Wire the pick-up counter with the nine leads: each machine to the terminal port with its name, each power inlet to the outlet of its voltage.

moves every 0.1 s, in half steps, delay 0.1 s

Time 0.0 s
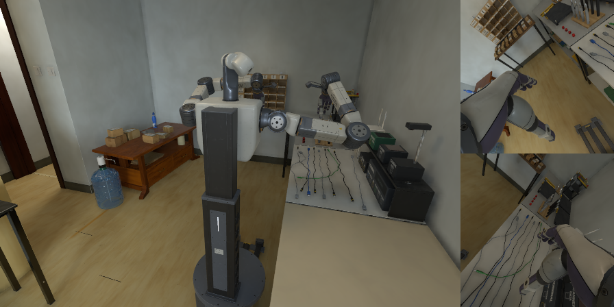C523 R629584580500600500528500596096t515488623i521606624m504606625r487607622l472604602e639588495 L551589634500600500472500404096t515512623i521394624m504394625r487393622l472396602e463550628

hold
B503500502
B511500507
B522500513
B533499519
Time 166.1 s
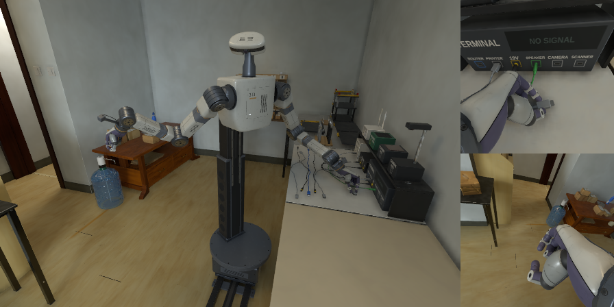C523 R350615518476594477431500572011t517528606i517566608m507543574r490540566l479539559e428612565 L675683534506587450401501489006t514469625i516441626m506455563r490457556l478458551e611626629

Lt501506500i499493499m500502503r500502503l501502502
Lt501504500i500495499m500501504r500502506l500501503
Lm500500506r500500505l500502505
Lt500492500i500505500m500500509r500501507l500502507
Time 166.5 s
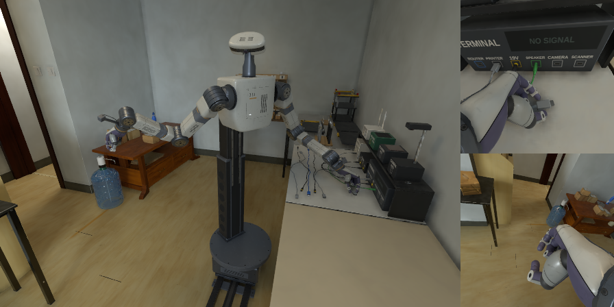C523 R350615518476594477431500572011t517528606i517566608m507543574r490540566l479539559e428612565 L675683534506587450401500489015t515475625i515434625m506456565r490459559l478459553e611626629

Lt500493500i500504500
Lt500493500i500505500l501500503
Lt500494500i500505500
hold
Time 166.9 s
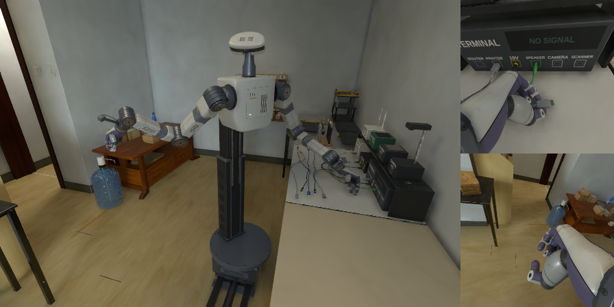C523 R350615518476594477431500572011t517528606i517566608m507543574r490540566l479539559e428612565 L675683534506587450401500489007t515469625i515437625m506456574r490460566l478461560e611626629

Lt502484495i503515495m500500499r500500499l500500499
Lt504470487i506529487m500500497r500500497l500500497
Lt504467484i506532484
Lt504468485m500500497r500500497l501500497
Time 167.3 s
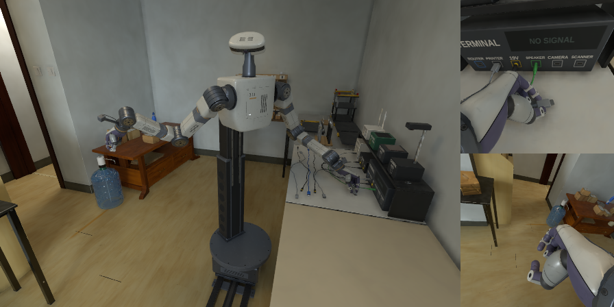C523 R350615518476594477431500572011t517528606i517566608m507543574r490540566l479539559e428612565 L675683534506587450401500489002t515465625i515440626m506456573r490460564l479461558e611626629

Lt503468485i506532484m500500497r500500497l501499497
Lt504467485m500500497
Lt504469486i506531485m500500497r500500497l500500498
Lt504471487i505529486m500500497l500500498
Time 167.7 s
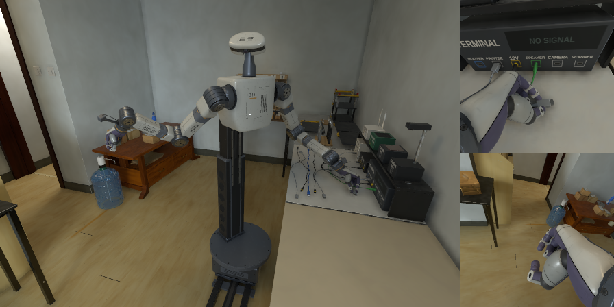C523 R350615518476594477431500572011t517528606i517566608m507543574r490540566l479539559e428612565 L675683534506587450401501489002t515465624i516440626m506456569r490460561l479460555e611626629

Lt503473489i505527488m500500497r500499497l500500498
Lt503475490i505525490m500500497l500499498
L500498500i505524490m500500497
L500494500t502477491i504524490m500500497r499499499l500499499
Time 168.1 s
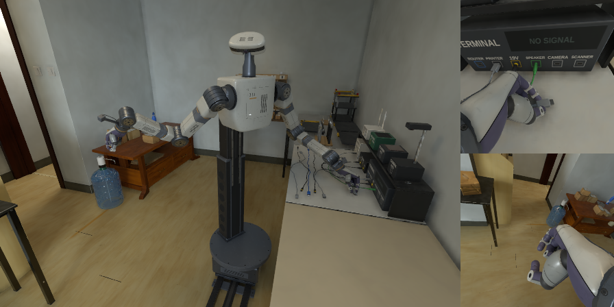C523 R350615518476594477431500572011t517528606i517566608m507543574r490540566l479539559e428612565 L675683534506587450401500489003t515465625i515440626m506456565r490459557l479460552e611626629

L500486500t502478492i504522491m500499498l500499499
L500476500t502479492r500499499
L500470500t505478492i499523490r500499499
L500464500
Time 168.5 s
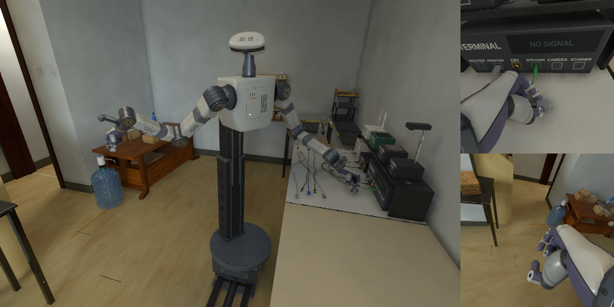C523 R350615518476594477431500572011t517528606i517566608m507543574r490540566l479539559e428612565 L675680534506587450401500489003t513465624i516440626m506455563r490458557l478458551e612625630

L500474502
hold
L500500500
Lt502476491r500499500
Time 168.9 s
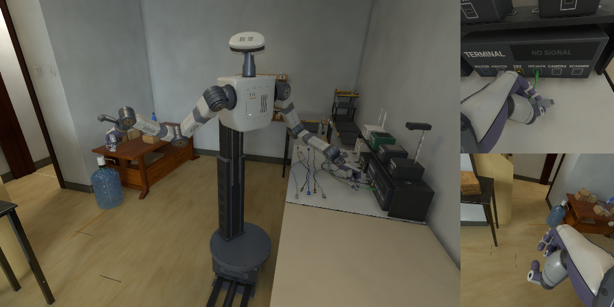C523 R350615518476594477431500572011t517528606i517566608m507543574r490540566l479539559e428612565 L675675535506587450401501489003t515466625i516440626m506455563r490458556l478458551e613624631

hold
L500498498500498500500
L499494496500490500500
L501488494500482500500
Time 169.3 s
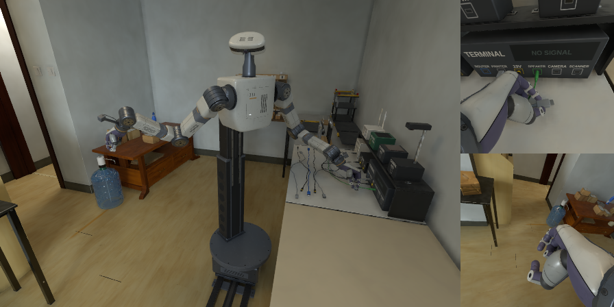C523 R350615518476594477431500572011t517528606i517566608m507543574r490540566l479539559e428612565 L675675534506587450401500488003t514466625i516440626m506455563r490457556l478458551e613624631

L500482490500472500500e483522465
L500478488500466500500
L499480486500462500500
L499484486502462502500
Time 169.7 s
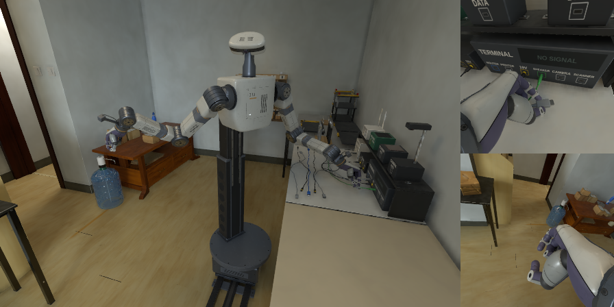C523 R350615518476594477431500572011t517528606i517566608m507543574r490540566l479539559e428612565 L676671532516587452405500469003t514466625i516440626m506455563r490457556l478458551e609628624

L499488486502460502500
L499492486500460500500
L499496486500460500500e484514434
L499496484502460500500e490508431
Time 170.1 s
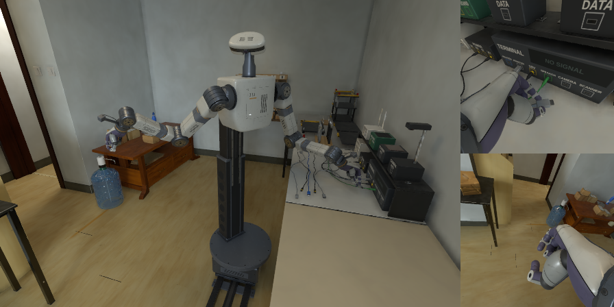C523 R350615518476594477431500572011t517528606i517566608m507543574r490540566l479539559e428612565 L676669530529587460420500440003t514466625i516440626m506455563r490457556l478458551e603634608

L499498484502460500500
L499498486500460500500
L499498486500462502500
L501498484500462502500e511490436
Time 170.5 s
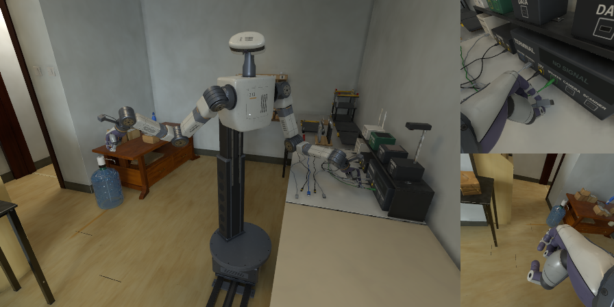C523 R350615518476594477431500572011t517528606i517566608m507543574r490540566l479539559e428612565 L676669527538587469437500423003t514466625i516440626m506455563r490457556l478458551e602634597

L501502484500460500500t502477491e522484440
L503506487502460500500
L501512485500462502500
L501516484500464502500
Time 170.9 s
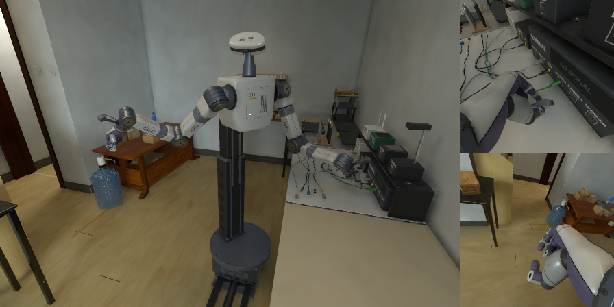C523 R350615518476594477431500572011t517528606i517566608m507543574r490540566l479539559e428612565 L677670524545587482463500407003t513465624i516440626m506455563r490457556l478458551e604631580

L505518483500464500500t503476490i504524490
L513520485500470500500
L531524483500480500500
L542524485t504475490i503526489
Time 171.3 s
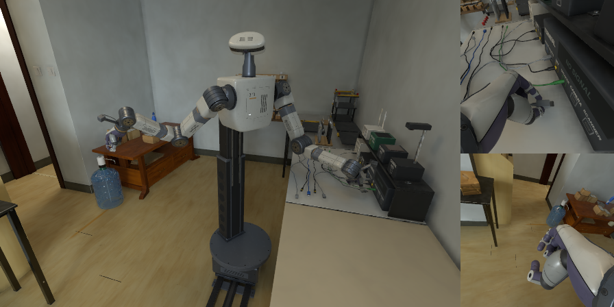C523 R350615518476594477431500572011t517528606i517566608m507543574r490540566l479539559e428612565 L679673522548587491482500402003t512465624i518440626m506455563r490457556l478458551e605627570

L544516487t506474489i503527488
L537510490
L527504492t507474490
L515502495
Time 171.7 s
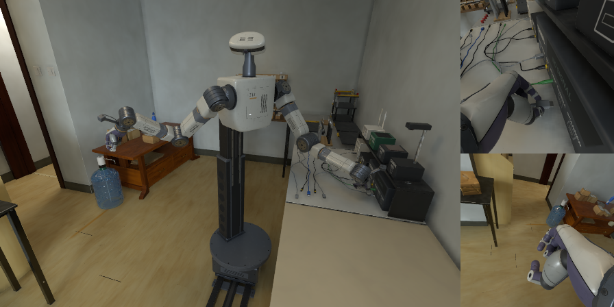C523 R350615518476594477431500572011t517528606i517566608m507543574r490540566l479539559e428612565 L687677519548587492484500401003t512465624i515439626m506455563r490457556l478458551e611621562

Lt506475490i505526489
Lt505476491i505524490
hold
Lt504477491i504523491
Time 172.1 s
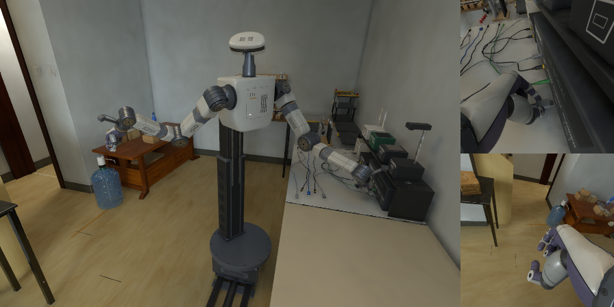C523 R350615518476594477431500572011t517528606i517566608m507543574r490540566l479539559e428612565 L688677519548587492484500401003t513465624i515440626m507455563r490457556l478458551e612619561

L500500500500498500500
L504500499500492500500
L506498499500484498500
L508498498499486496500
L508500498
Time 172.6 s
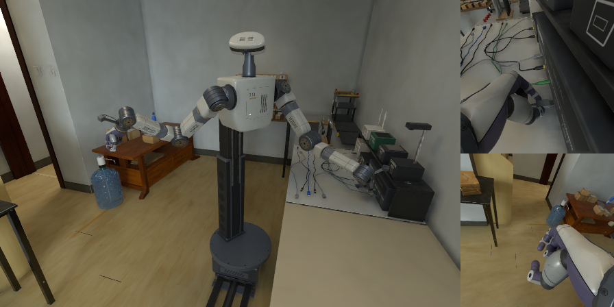C523 R350615518476594477431500572011t517528606i517566608m507543574r490540566l479539559e428612565 L689677519549587495490500401003t513465624i515439626m507455563r490457556l478458551e613616558

L508500498500498500500
L508498498t504476491i504524490
L506500499
hold
